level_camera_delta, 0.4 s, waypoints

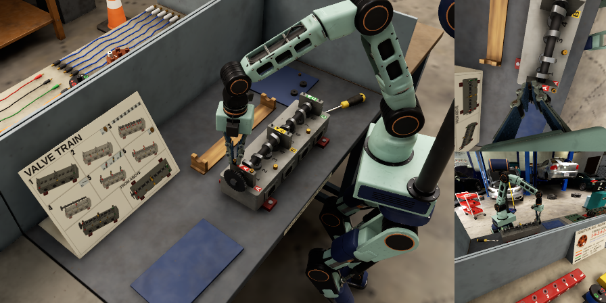R 24 968 917, 1 100 0, 98 -1 -18, 9. Base. Camera 1140, 0 72 70, 100 0 0

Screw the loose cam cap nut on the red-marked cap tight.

R499500500501602500491 B500500500
